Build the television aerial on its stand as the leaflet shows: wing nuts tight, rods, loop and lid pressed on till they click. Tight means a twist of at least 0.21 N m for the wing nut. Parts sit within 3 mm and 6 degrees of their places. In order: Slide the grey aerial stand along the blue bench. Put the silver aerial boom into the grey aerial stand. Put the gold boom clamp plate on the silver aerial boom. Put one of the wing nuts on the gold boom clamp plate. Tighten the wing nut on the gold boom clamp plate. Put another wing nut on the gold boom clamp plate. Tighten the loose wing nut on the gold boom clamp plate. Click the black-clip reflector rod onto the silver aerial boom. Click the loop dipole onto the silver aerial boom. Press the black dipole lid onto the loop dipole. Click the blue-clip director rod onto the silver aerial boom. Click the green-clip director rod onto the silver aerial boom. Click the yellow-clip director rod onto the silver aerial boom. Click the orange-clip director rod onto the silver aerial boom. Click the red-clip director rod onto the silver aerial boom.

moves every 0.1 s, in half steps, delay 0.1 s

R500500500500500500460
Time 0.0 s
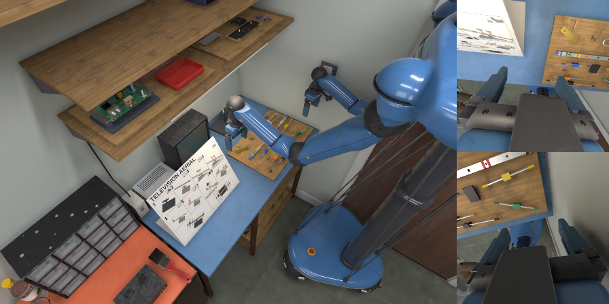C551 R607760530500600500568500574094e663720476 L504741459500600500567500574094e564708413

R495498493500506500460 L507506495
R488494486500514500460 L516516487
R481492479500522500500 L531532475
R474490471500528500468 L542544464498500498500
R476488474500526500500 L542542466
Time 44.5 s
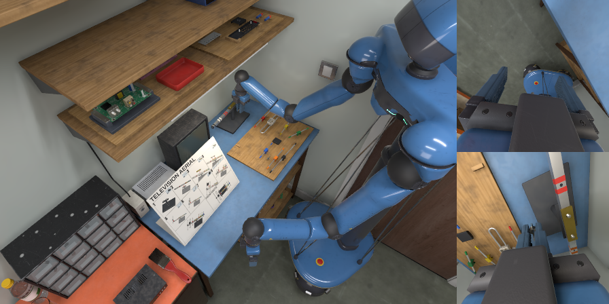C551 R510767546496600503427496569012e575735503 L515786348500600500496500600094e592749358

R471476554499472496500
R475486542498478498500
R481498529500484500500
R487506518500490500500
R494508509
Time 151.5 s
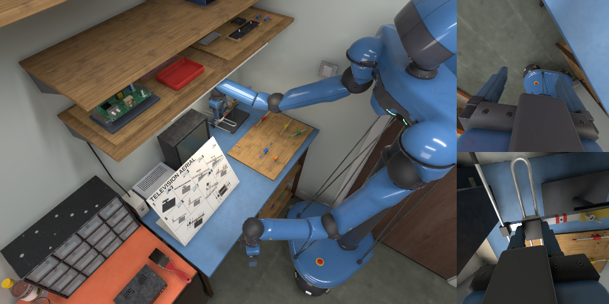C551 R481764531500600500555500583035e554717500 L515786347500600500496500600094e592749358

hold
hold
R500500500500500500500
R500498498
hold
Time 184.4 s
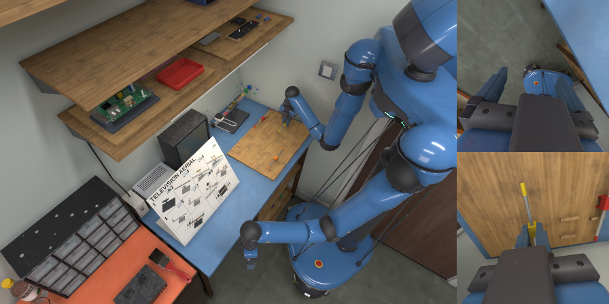C551 R578790537498600504421496562015e619756470 L513786345500600500496500600094e589749355

R482470511507518507500
R468466519507524509500
R455462529507532509500
R448466534503536509500
R445472538500536510500
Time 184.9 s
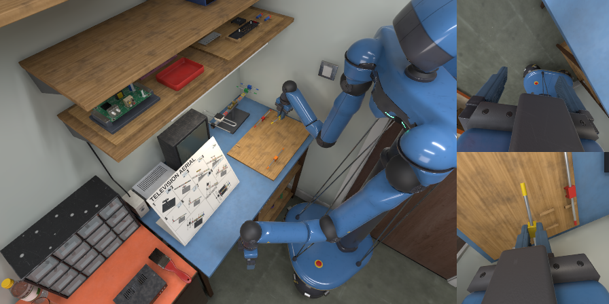C551 R569780543493599512439486578015e615756475 L513786345500600500496500600094e589749355

R445476540500536510500
R445478540499536508500
R444480541497534506500
R446482542497534506500
R448482542495536505500
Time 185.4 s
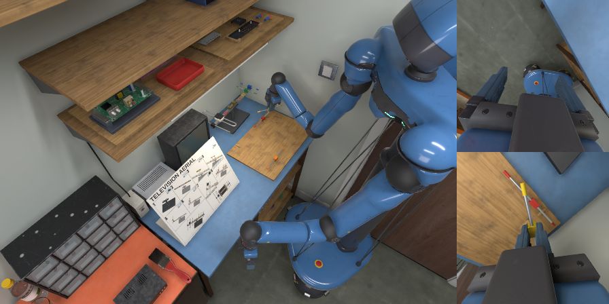C551 R552774555490599513474485595015e602751491 L513786345500600500496500600094e589749355

R448480542493536503500
R448480542494534501500
R449480540494534501500
R449480540492536501500
R449480540492536501500
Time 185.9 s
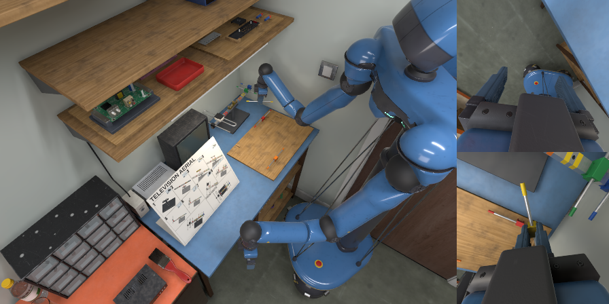C551 R539769566492599510504491599015e592745503 L513786345500600500496500600094e589749355

R450480542492536499500
R451480540492536499500
R449480540492536497500
R449482540492534497500
R454484535494530497500
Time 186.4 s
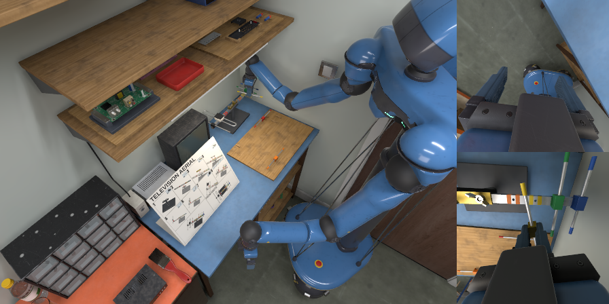C551 R524764578498600502541499591015e576726519 L513786345500600500496500600094e589749355

R461490528496526497500
R472498520498520498500
R482504513498514500500
R489506506
R497504504
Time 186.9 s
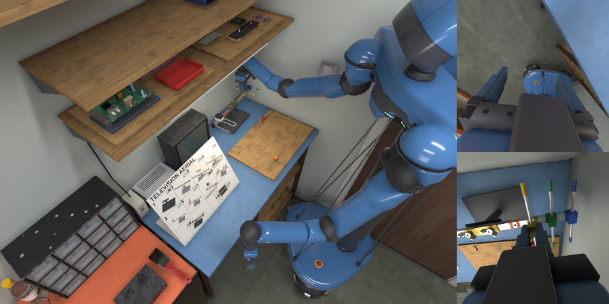C551 R517764583500600500556500583015e570716524 L513786345500600500496500600094e589749355

R500502502
hold
hold
hold
R500508498
R500514498500502500500
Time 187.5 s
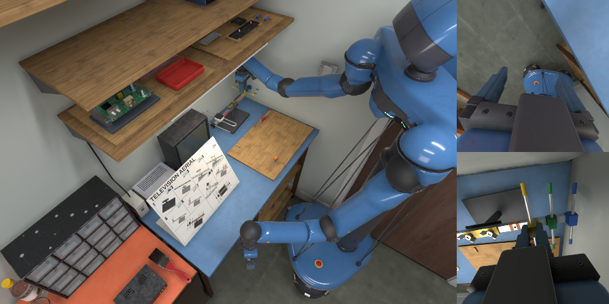C551 R516764584500600500556500583015e569715525 L513786345500600500496500600094e589749355

R500516498
R500516500
R502516500
R502514500
R500514500
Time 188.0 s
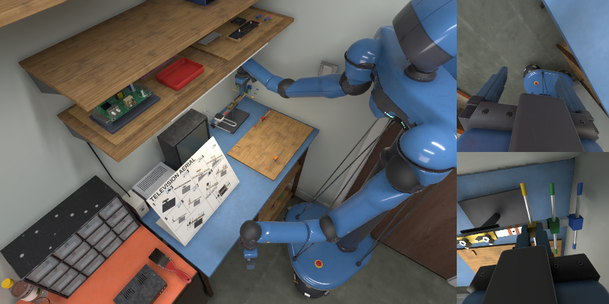C551 R516769584500600500556500583015e570716524 L513786345500600500496500600094e589749355

R500518498
R500524498
R500530498
R500528500498500498500
hold
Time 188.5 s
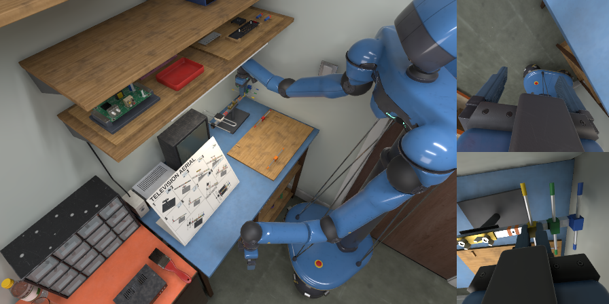C551 R516769584499600501556500583015e569715525 L514786344500600500496500600094e589749355

hold
R500520498
R500510498
R500502498
R500496498
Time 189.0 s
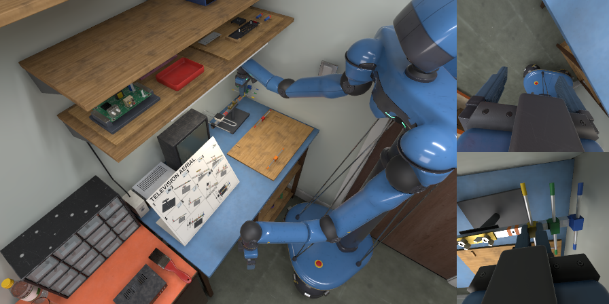C551 R516769584500600500556500583015e570716524 L513786345500600500496500600094e589749355

R500494498
hold
hold
R500496500
R500500500500500500511
hold
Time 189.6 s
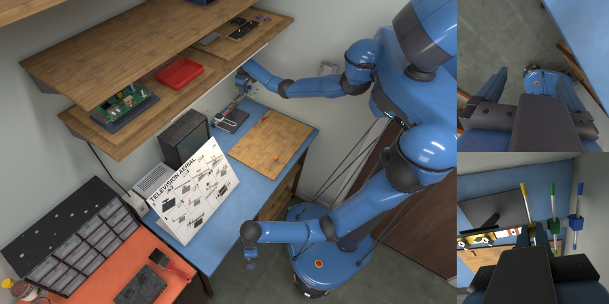C551 R516769584500600501556500583015e570716524 L513786345500600500496500600094e589749355

hold
hold
hold
hold
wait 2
R505484497500498500500
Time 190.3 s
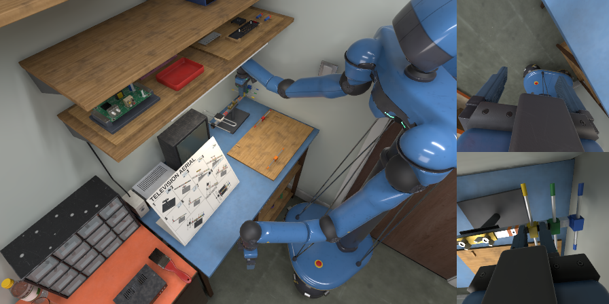C551 R516769584500600500556500583026e570716524 L513786345500600500496500600094e589749355

R512470490504494503500
R530468477507484505500
R547474459509476508500
R548484455509476508500
R537496458509478506500
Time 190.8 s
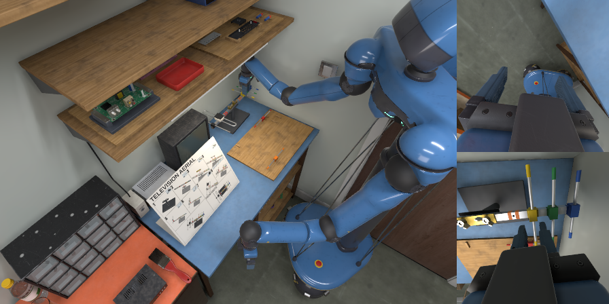C551 R524762577495600506545497589026e578730516 L513786345500600500496500600094e589749355

R531504461509480506500
R529506460509482506500
R533510447510476504500
R539518425510468502504
R537522411508466501500
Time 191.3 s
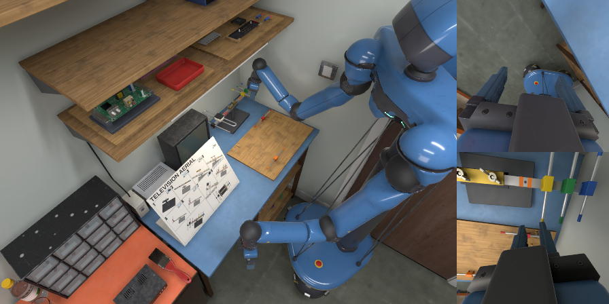C551 R533764564488598514525490596026e589744501 L513786345500600500496500600094e589749355

R532524406508464501500
R524526405506464499500
R520528404503464496500
R516528403501464496500
R514528401501464496500
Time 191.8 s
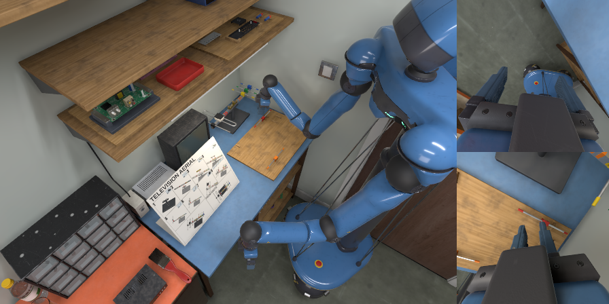C551 R540771538483598515491484598030e603754482 L513786345500600500496500600094e589749355

R515528399499464494500
R515528399497464491500
R514528401497464491500
R516528401497464493500
R522528402497462493500
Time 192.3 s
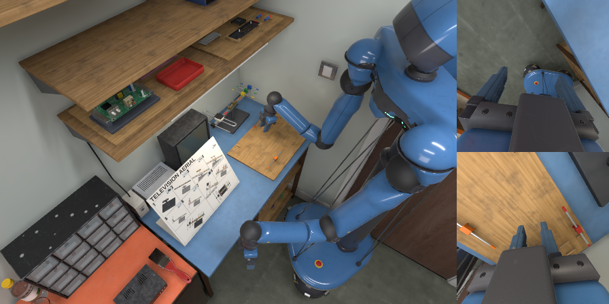C551 R544779510486599509457486589030e617756470 L513786345500600500496500600094e589749355

R526530403497464491500
R529530408495466491500
R532528416495468491500
R531524432497472491500
R529520448497478491500
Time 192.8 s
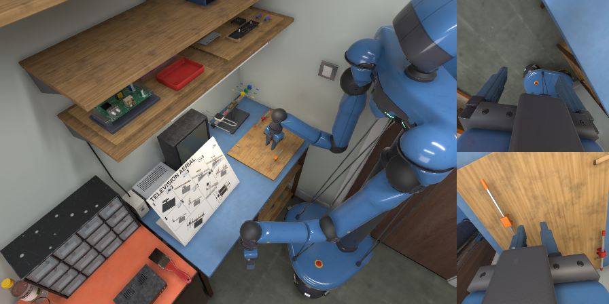C551 R551786487491600503431491572030e628756466 L513786345500600500496500600094e589749355

R522516463497484491500
R518512475497488491500
R511510484497494493500
R506506491499498496500
R503502496
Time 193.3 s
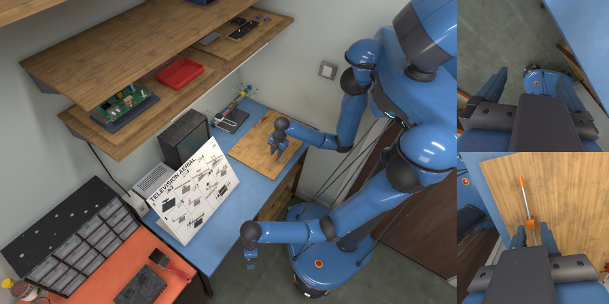C551 R556790477498600501421498562030e633756466 L513786345500600500496500600094e589749355

hold
hold
R500512500498500498500
R500524500
R500526502
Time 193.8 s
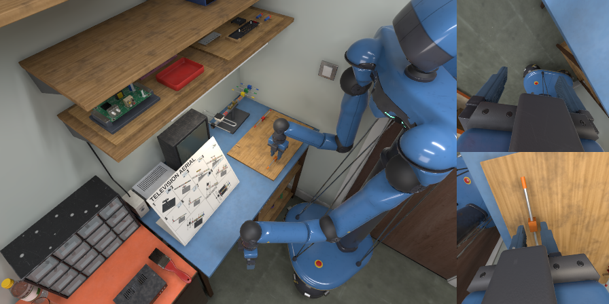C551 R557792476500600500421500561030e633756466 L513786345500600500496500600094e589749355

R500522502
R502514500
hold
hold
R500498500500500500470
hold
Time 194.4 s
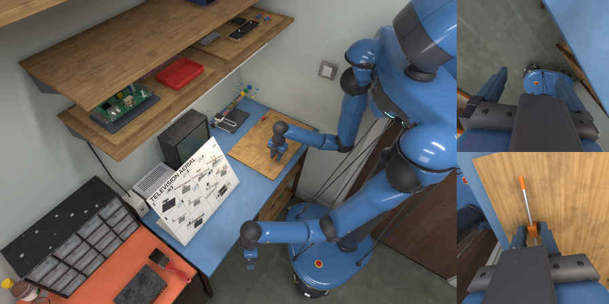C551 R557796477500600500421500561030e634755466 L513786345500600500496500600094e589749355

R500500500
hold
hold
hold
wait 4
R498482502500502502500
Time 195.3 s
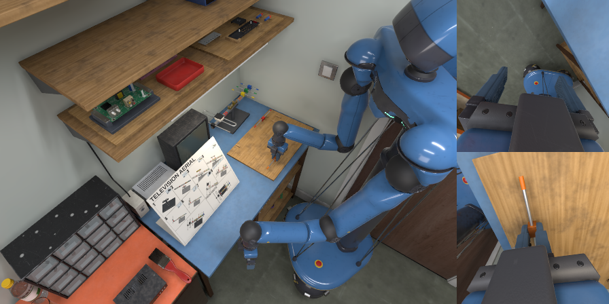C551 R557796477500600500421500561015e634755466 L513786345500600500496500600094e589749355

R497466504501504504500
R492460513501510506500
R489462520500514510500
R486462524502516512500
R485464528502520512500
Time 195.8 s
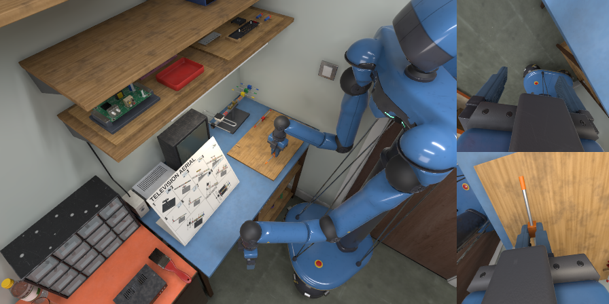C551 R555788479494600500426496567015e633756466 L513786345500600500496500600094e589749355

R475466551502526511500
R467468578503532509500
R463472591503536509500
R464476595503538509500
R468478596503536509500
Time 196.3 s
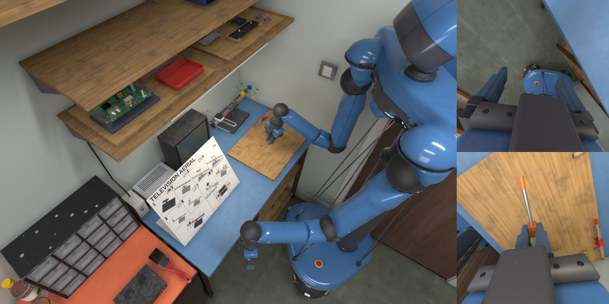C551 R547778498485599506450487586015e620756468 L513786345500600500496500600094e589749355

R468476594503536509500
R468474594503536507500
R470476594501538506500
R470478594499536504500
R468476594497536504500
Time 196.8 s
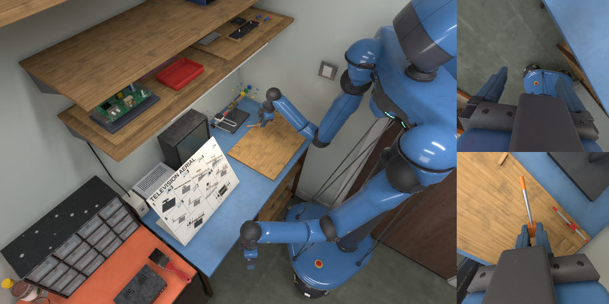C551 R539772524481597512483485597015e605754479 L513786345500600500496500600094e589749355

R467474592497536504500
R465476589497536504500
R461476589496536501500
R459476587492536499500
R456476584492536499500
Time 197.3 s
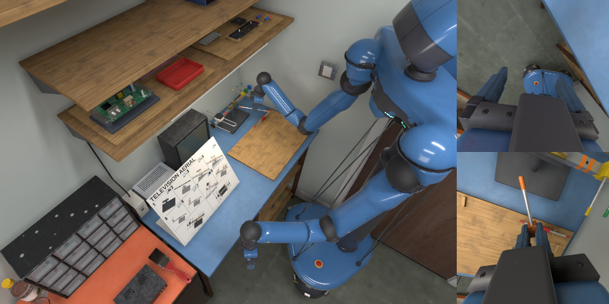C551 R529766550484598514518489598015e588745497 L513786345500600500496500600094e589749355

R452476579492536499500
R449480573490534496500
R449486565489532494500
R455496551489526492500
R463504539489520492500
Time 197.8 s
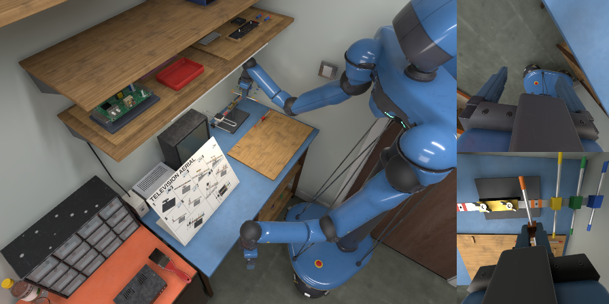C551 R517761569492599508546496589015e575731512 L513786345500600500496500600094e589749355

R476510524491514492500
R486514512493508493500
R493512503495502495500
R498508500496500497500
hold
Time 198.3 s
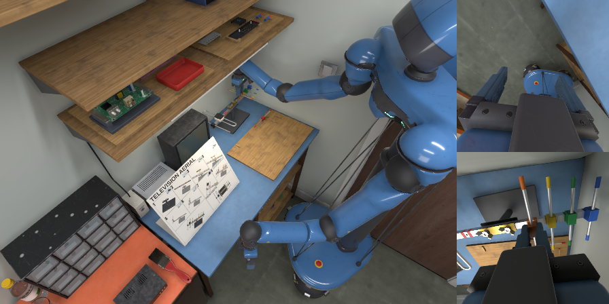C551 R511764576500600500556500583015e567718520 L513786345500600500496500600094e589749355

hold
hold
R501508496
R501514496
R500516498
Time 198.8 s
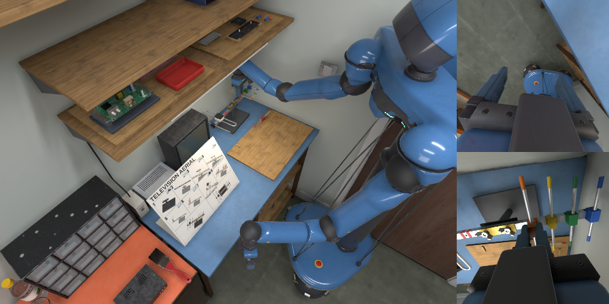C551 R511765575500600500556500583015e567718520 L513786345500600500496500600094e589749355

R500516500
R500516500
R502514498
R500516498
R500518498
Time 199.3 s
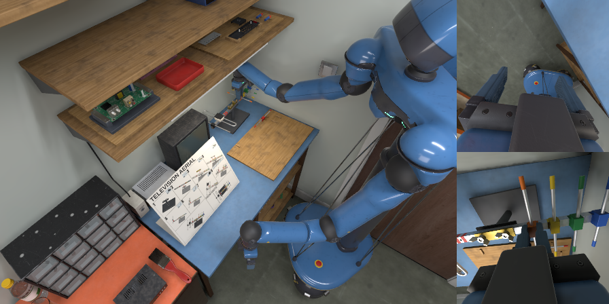C551 R511769575500600500556500583015e568719519 L513786345500600500496500600094e589749355

R500524498
R502530498
hold
hold
R500520498
R501512496
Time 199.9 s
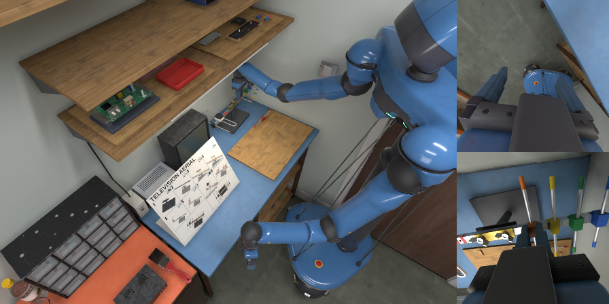C551 R511769575499600501556500583015e568719520 L513786344500600500496500600094e589749355

R501502496
R501496496
R503494496
hold
hold
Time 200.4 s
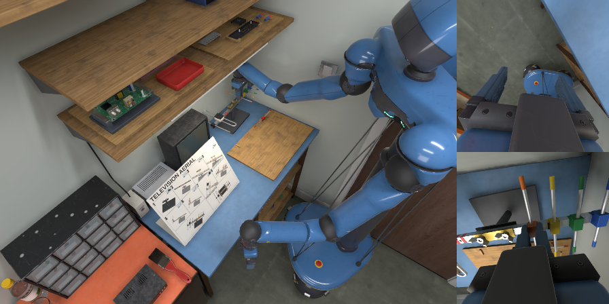C551 R511769575500600500556500583015e568719519 L513786345500600500496500600094e589749355

R500498498
R500500498498500500511
hold
hold
hold
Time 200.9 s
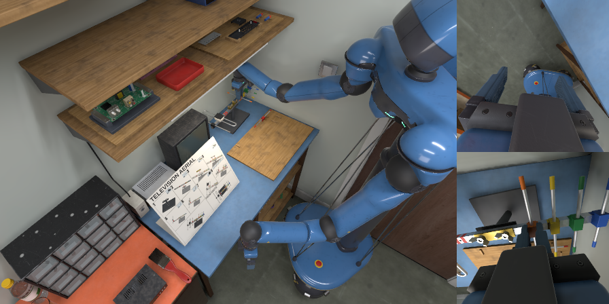C551 R511769575500600500556500583015e568719520 L513786345500600500496500600094e589749355

hold
R500500498500500500500
hold
hold
hold
R506484499502496500500
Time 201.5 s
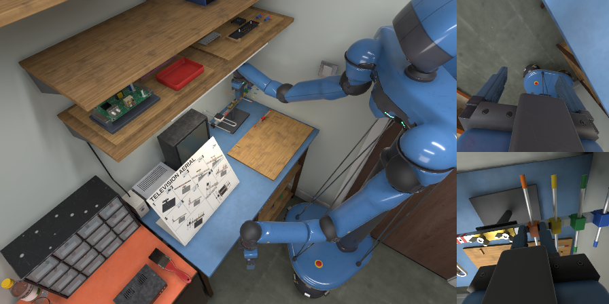C551 R511770575500600500556500583026e568719519 L513786345500600500496500600094e589749355

R513472494502488502500
R526470490504478503500
R535476485505470505500
R533484487507472505500
R526492492508478503500
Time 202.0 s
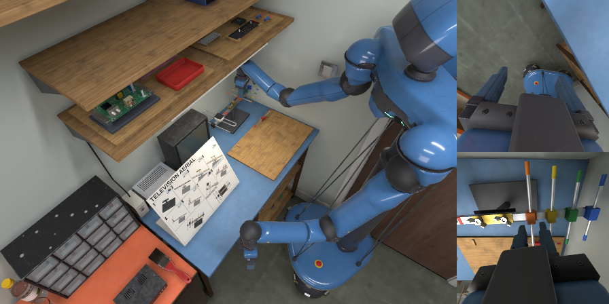C551 R517763572496600504540498592026e574728515 L513786345500600500496500600094e589749355

R523494496506482503500
R525496496506480503504
R534496493508474503500
R544494491512468504500
R549496488512466502500
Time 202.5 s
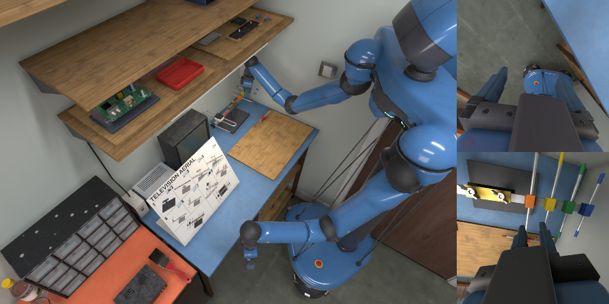C551 R525762571491599510519492598030e581736510 L513786345500600500496500600094e589749355

R549498486510464500500
R545504483510464500500
R542510481510464500500
R540518478507464495500
R536524476505466493500
